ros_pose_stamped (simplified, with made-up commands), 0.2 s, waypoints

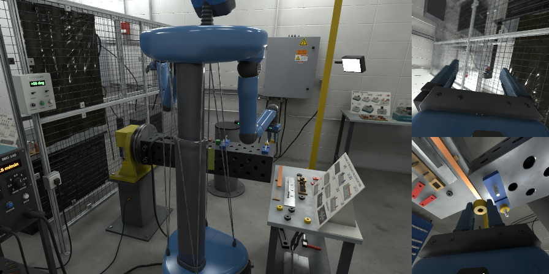R 472 -255 249, 23 -3 -97, 8 100 -1, 31. L 346 676 670, 46 78 -42, -86 50 0, 94. Base. Camera -1107 -709 791, 81 50 -31, 53 -85 1
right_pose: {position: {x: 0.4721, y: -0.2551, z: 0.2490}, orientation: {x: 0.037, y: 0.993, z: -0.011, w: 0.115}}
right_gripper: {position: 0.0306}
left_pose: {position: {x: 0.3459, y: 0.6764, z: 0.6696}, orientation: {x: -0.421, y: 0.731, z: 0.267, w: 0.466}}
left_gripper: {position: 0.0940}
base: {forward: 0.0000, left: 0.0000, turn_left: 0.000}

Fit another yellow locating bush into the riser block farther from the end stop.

right_pose: {position: {x: 0.4735, y: -0.2198, z: 0.2488}, orientation: {x: 0.015, y: 0.993, z: -0.005, w: 0.120}}
right_gripper: {position: 0.0004}
left_pose: {position: {x: 0.3457, y: 0.6763, z: 0.6696}, orientation: {x: -0.420, y: 0.731, z: 0.267, w: 0.467}}
base: {forward: 0.0000, left: -0.0001, turn_left: -0.001}
